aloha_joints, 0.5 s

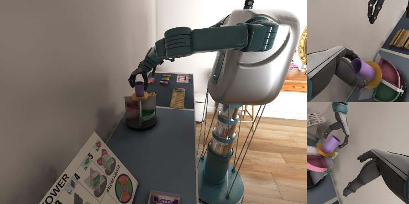R joints 57 50 -76 100 38 -16 30, 542 -130 1072, 38 33 -87, 65 57 50, 96, tips 15 -13 123, 24 104 125, 7 106 126. L joints 92 25 -112 91 52 -47 68, 544 69 1052, 1 0 -100, -94 34 -1, 68, tips 15 -6 124, 24 -88 125, 6 -89 125. Torso joints 461. Base. Camera 294 948 1465, 16 -85 -49, -98 -18 -2
[1.609, 0.434, -1.958, 1.591, 0.902, -0.816, 1.184, 0.71, 0.015, -0.006, 0.124, 0.024, -0.088, 0.125, 0.006, -0.089, 0.125, 0.994, 0.878, -1.321, 1.753, 0.659, -0.280, 0.526, 1.00, 0.015, -0.013, 0.123, 0.024, 0.104, 0.125, 0.007, 0.106, 0.126, 0.461, 0.000, 0.000, 0.000]

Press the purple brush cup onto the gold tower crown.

[1.635, 0.442, -1.947, 1.610, 0.932, -0.834, 1.167, 0.70, 0.015, -0.005, 0.125, 0.024, -0.089, 0.125, 0.006, -0.089, 0.125, 0.993, 0.878, -1.321, 1.754, 0.658, -0.281, 0.526, 1.00, 0.015, -0.012, 0.123, 0.024, 0.106, 0.125, 0.007, 0.106, 0.126, 0.461, 0.000, 0.000, 0.000]
